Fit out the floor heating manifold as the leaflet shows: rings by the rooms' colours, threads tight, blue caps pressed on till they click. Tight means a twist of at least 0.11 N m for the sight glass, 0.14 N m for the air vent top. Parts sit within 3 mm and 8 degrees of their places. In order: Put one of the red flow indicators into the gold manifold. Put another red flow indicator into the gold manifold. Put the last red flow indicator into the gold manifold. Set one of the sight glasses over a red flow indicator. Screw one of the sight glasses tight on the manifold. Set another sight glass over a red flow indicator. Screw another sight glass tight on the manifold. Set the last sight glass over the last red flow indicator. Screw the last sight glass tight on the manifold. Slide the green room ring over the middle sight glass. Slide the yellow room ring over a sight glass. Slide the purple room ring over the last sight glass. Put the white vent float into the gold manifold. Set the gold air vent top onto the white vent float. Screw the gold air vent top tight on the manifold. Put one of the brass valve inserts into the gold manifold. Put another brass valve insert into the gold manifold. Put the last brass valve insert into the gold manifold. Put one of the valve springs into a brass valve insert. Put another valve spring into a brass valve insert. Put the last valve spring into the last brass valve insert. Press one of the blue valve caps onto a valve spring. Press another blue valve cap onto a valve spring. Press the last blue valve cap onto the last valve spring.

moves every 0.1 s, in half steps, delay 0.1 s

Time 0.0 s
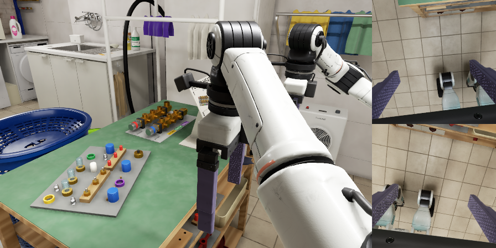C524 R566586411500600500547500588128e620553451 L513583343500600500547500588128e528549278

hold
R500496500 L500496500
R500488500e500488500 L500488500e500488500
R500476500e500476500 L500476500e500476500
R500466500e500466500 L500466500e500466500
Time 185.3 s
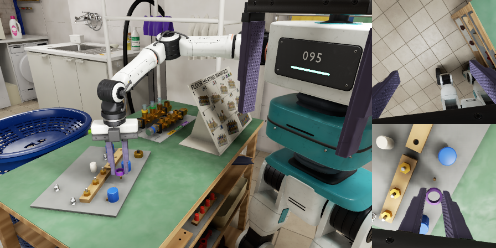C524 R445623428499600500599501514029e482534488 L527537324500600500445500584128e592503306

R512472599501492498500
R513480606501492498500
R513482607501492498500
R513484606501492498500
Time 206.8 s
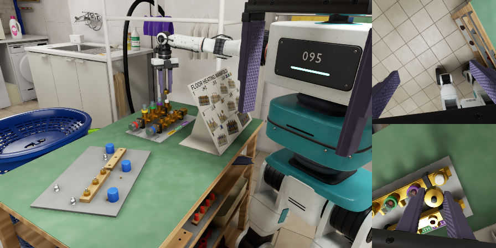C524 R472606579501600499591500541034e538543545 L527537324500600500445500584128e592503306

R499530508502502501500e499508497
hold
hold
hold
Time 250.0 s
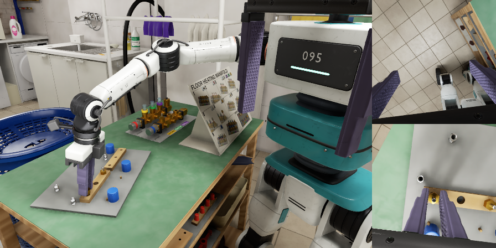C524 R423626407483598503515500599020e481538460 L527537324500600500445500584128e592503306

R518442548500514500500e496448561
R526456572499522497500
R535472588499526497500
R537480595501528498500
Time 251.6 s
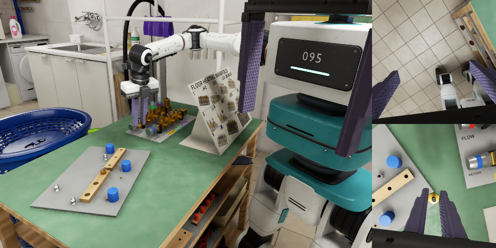C524 R453606484490599514581500558020e507532530 L527537324500600500445500584128e592503306

R538494596502528501500
R538496598502530501500e575546539
R538496598501530498500
R537500595501528498500
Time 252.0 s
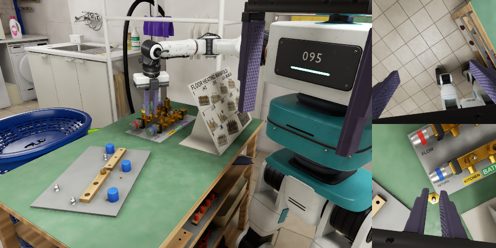C524 R462604505493599515592501538020e524541540 L527537324500600500445500584128e592503306

R538502596503528499500
R538504596503530499500
R537508595503530499500
R535518593502528501500
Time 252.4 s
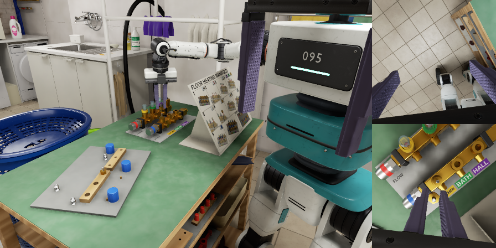C524 R471605526497599517599500517020e539547545 L527537324500600500445500584128e592503306

R534528586502526501500
R523536562500518500500
R513538535500510500500
R505524515
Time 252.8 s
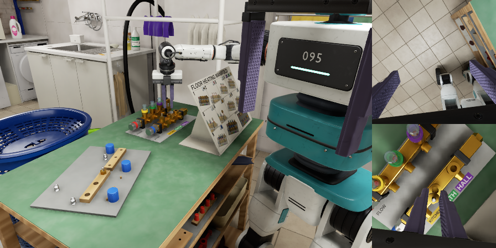C524 R477612542500599517600500500020e550549546 L527537324500600500445500584128e592503306

R501506503502502501500
hold
hold
R500500500
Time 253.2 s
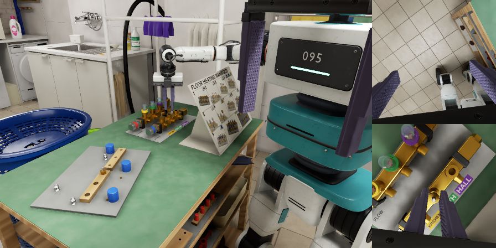C524 R478614543500598518600500499020e551549546 L527537324500600500445500584128e592503306

hold
hold
R501500498
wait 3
R500508500
R500516500
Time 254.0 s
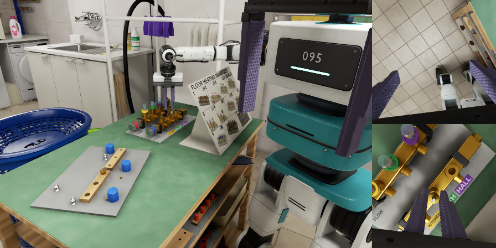C524 R478614543500598517600500499020e551549547 L527537324500600500445500584128e592503306

R499518502e501508498
R502518501
R500516500
R500514500
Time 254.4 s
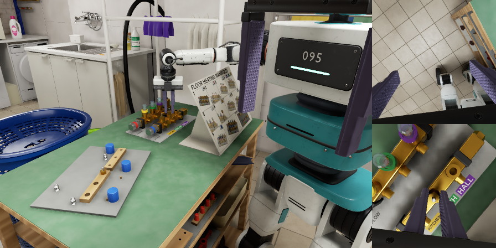C524 R478618543500598518600500499020e552550546 L527537324500600500445500584128e592503306

hold
hold
R500502500500500500514
R500502500500500500509
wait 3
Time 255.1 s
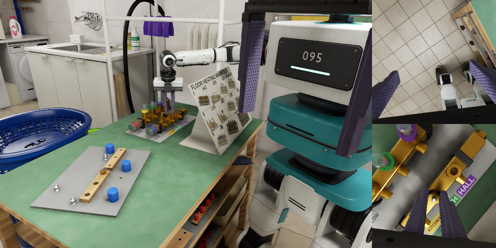C524 R478619543500598518600500499020e551549546 L527537324500600500445500584128e592503306

hold
R500494500
R500474500
R498456495500498500500
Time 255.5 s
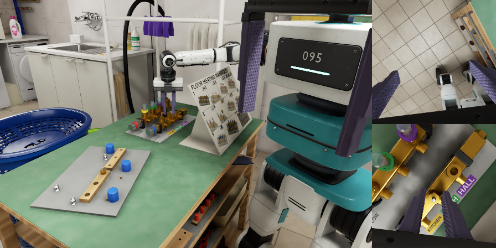C524 R478619543500598518600500499029e551549546 L527537324500600500445500584128e592503306

R485452466498488499500e479496499
R469458435496476499500e461496496
R460474414496468499500e446486495
R458490407496464499500e441480493
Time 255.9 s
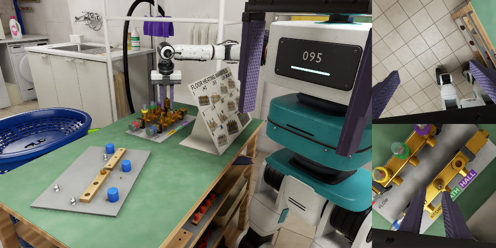C524 R474609536498599516600500508029e547548546 L527537324500600500445500584128e592503306

R459500405496464499500e435484486
R458504403494464498500e434478483
R456504402494464498500e428476477
R457508405494464498500
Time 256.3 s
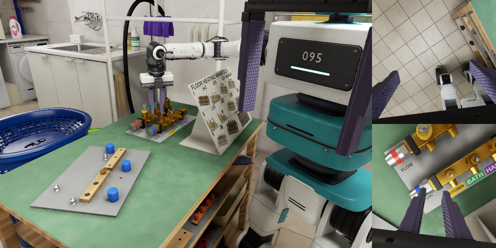C524 R465608515496599513594500535029e533543543 L527537324500600500445500584128e592503306

R455508404494464500500
R458510403494464498500
R458510403494464498500
R457510405494464498500
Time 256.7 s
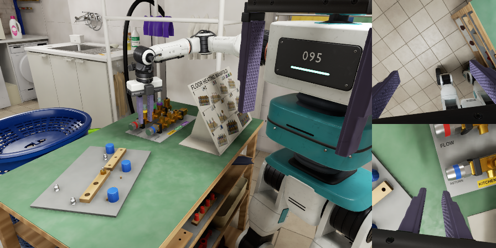C524 R455610494495600508580499560029e516536536 L527537324500600500445500584128e592503306

R459512405496464499500
R460512403496464499500
R458512403495464496500
R457514405495464496500e440480415
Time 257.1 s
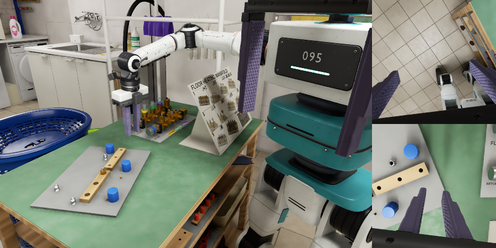C524 R445613472496600504561499579029e500529522 L527537324500600500445500584128e592503306

R457516405497464497500
R457514405496464499500
R461520406496464499500
R461522410499466497500
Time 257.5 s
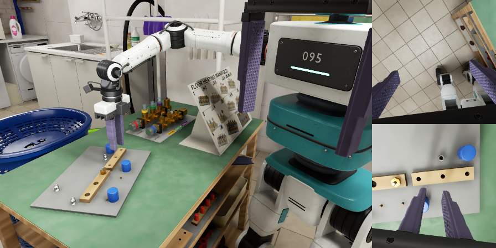C524 R436616451499600501536499593029e487527502 L527537324500600500445500584128e592503306

R469522430499472497500
R478522451498480499500
R487514478
R496504494499498502500
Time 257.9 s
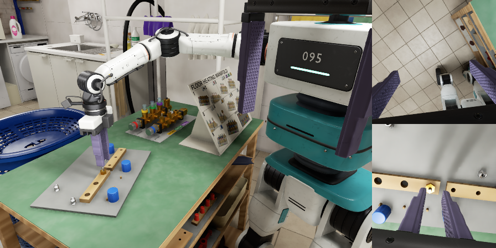C524 R429621435501600500515500599029e481531483 L527537324500600500445500584128e592503306

hold
hold
R499516502
R500534500
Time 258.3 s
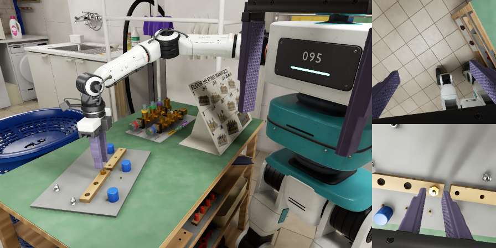C524 R428622434500600500514500599029e481532483 L527537324500600500445500584128e592503306

R500538500
R500530500
R500516500
hold
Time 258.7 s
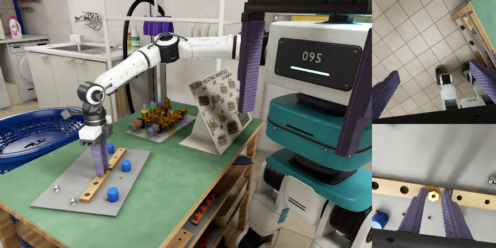C524 R428629434500600500514500599029e481535481 L527537324500600500445500584128e592503306

R500500500
hold
R500500500500500500485
hold
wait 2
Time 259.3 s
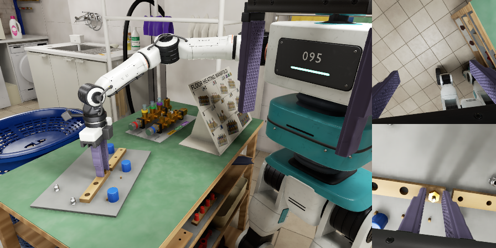C524 R428630434500600500514500599022e481536481 L527537324500600500445500584128e592503306

R500496500
R500476500
R502456505500502500493
R512446526500508500500
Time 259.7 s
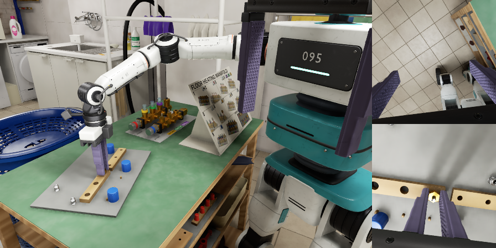C524 R428628434500600500515500599020e481535481 L527537324500600500445500584128e592503306

R523446552500518500504e514462565
R534458573500526500500
R540472586501528498500
R542480591501530498500
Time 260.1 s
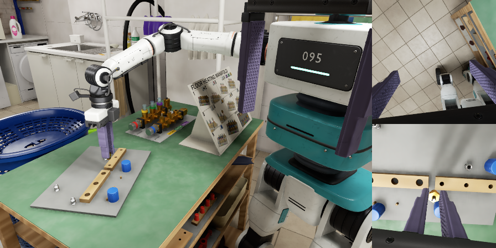C524 R433617444499600500527500596020e484527496 L527537324500600500445500584128e592503306

R542482593501532498500
R544482594501532498500
R542484591501530498500
R542484591501530498500
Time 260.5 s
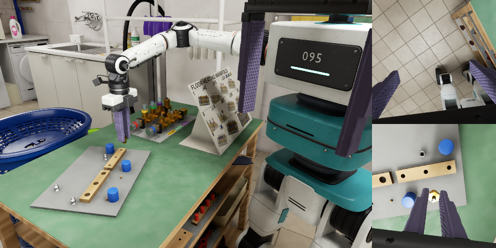C524 R443612465499600500549501587020e495528516 L527537324500600500445500584128e592503306

R542486593501532498500
R542486593501532498500
R542486593501530498500
R542488593501530498500
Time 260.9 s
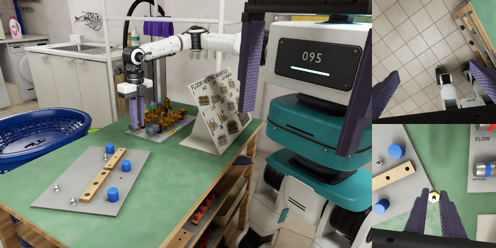C524 R452609485500600499568501573020e511533532 L527537324500600500445500584128e592503306

R542490591501532498500e573542538
R542490591503532499500
R542492591503530499500
R543494595503532499500
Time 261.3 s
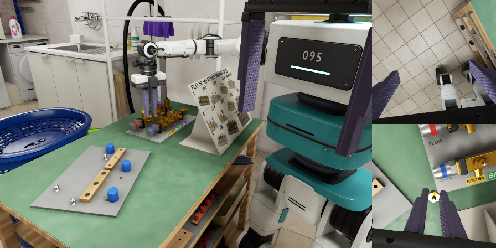C524 R462606505500600499584501555020e528542542 L527537324500600500445500584128e592503306

R544494594500532500500e569530515
R542496593500532500500
R542500593501532498500e560500512
R542504593503530499500
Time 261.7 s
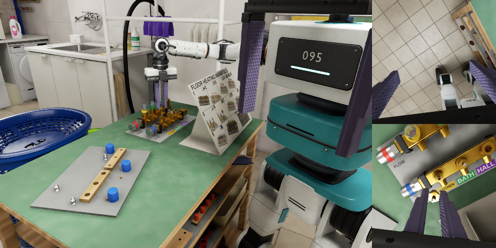C524 R472605526500600499595501533020e544549545 L527537324500600500445500584128e592503306

R542506593503530499500
R541516590502530501500
R537528583502528501500e543512499
R527536559500520500500e527516497
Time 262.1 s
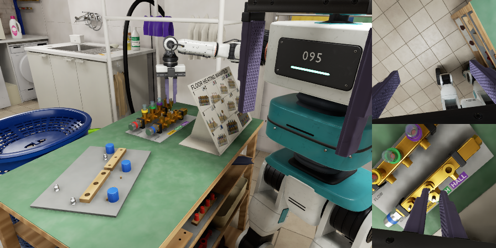C524 R481607547500600500600500509020e556548547 L527537324500600500445500584128e592503306

R515538534501512498500e511510498
R506524513
R501508503
hold
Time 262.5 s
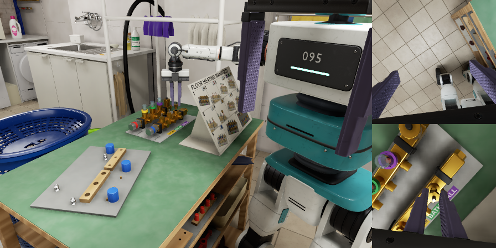C524 R486614555501600500600499499020e560550546 L527537324500600500445500584128e592503306

hold
R500508500
R500516500
R500518500
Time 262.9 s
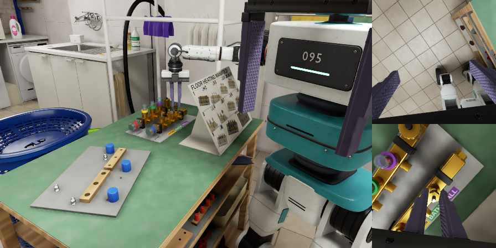C524 R486615555501600500600499499020e560550546 L527537324500600500445500584128e592503306

R500516500
R500516500
R500514500
R498508499
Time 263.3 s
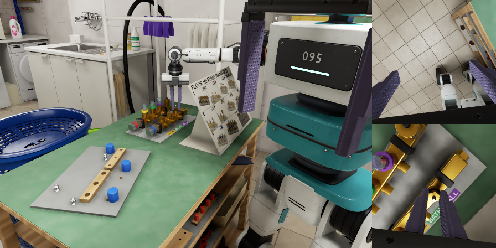C524 R486619555501600500600499499020e560551546 L527537324500600500445500584128e592503306

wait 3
R500502500500500500515
R500502500500500500509
hold
hold
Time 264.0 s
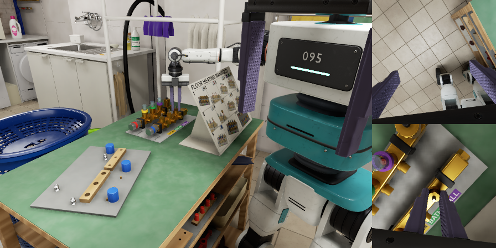C524 R485620555501600500600499499028e560551546 L527537324500600500445500584128e592503306

R500488500e503504499
R500466500e504500500
R490452486500494500500e493492502
R473452458500482500500e475484503
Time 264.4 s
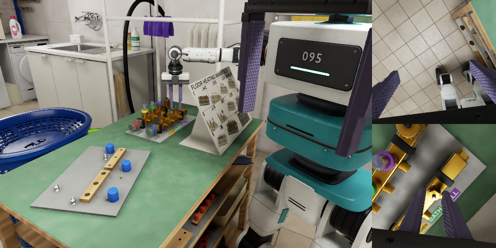C524 R485616555500600500600500499029e560551546 L527537324500600500445500584128e592503306

R456464434500472500500e459486501
R448482423500468500500e447488499
R445496419500466500500e441488497
R446502417498464499500e438488494
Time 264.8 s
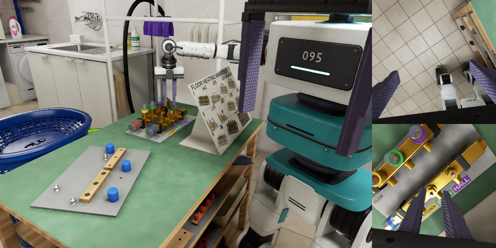C524 R477609543500600500598500517029e552548547 L527537324500600500445500584128e592503306

R445504415498464499500e433484490
R446506417500466500500e430478486
R446508417499466502500e430476482
R446510417497464501500e428472477
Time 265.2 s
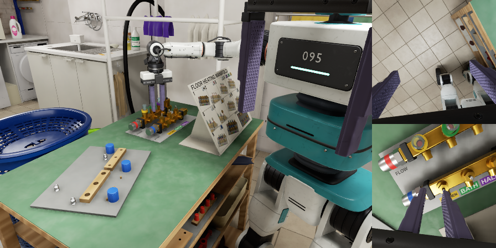C524 R465609524501600501590499543029e536544545 L527537324500600500445500584128e592503306

R444510417497464501500e422472468
R446512417500466500500
R446510417499466502500
R446512416499464502500
